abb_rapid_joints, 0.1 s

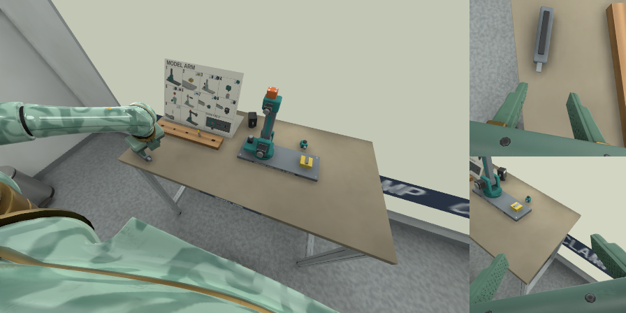R joints 143 18 98 127 31 133 122, 290 -471 353, 77 40 -50, 61 -69 38, 110. L joints 82 81 -101 117 82 -95 145, 384 484 110, 14 39 -91, 95 -32 0, 53. Torso joints 370. Base. Head 21 52. Camera 125 27 579, 57 22 -79, 36 -93 0
T_ROB_R: MoveAbsJ [142.8,18.0,97.7,126.5,31.3,132.8,122.2], vmax, fine, tool0;
T_ROB_R: g_MoveTo 110.0;
T_ROB_L: MoveAbsJ [82.4,81.0,-101.3,116.7,81.6,-94.6,144.7], vmax, fine, tool0;
T_ROB_L: g_MoveTo 53.0;
Set_torso [369.9];
Set_base [0.0,0.0,0.0];
Set_head [21.0,52.1];

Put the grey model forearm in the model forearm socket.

T_ROB_L: MoveAbsJ [79.2,81.0,-102.3,111.1,76.9,-89.0,143.7], vmax, fine, tool0;
Set_base [0.1,0.0,0.0];
